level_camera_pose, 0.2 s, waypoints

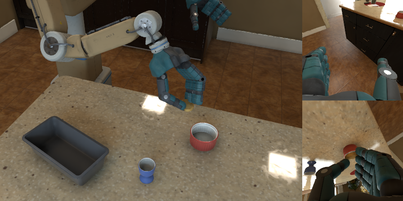R 128 612 736, 48 79 -38, 84 -30 45, 16, tips 0 -23 179, 43 19 183, 14 19 183, -14 19 183, -43 19 183. L 312 660 1417, 47 55 -69, -83 2 -55, 156, tips 0 97 180, 43 -93 183, 14 -93 183, -14 -93 183, -43 -93 183. Camera 741, 2 64 77, 100 -2 0
R532653434548579462584470545016t500500500i500500500m500500500r500500500l500500500 L578665604547555431417502445156t500500500i500500500m500500500r500500500l500500500

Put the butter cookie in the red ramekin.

R540655424548579461585470544002t500506498i500498499m500498499r500498499l500498499 L578665604547555431416502445156
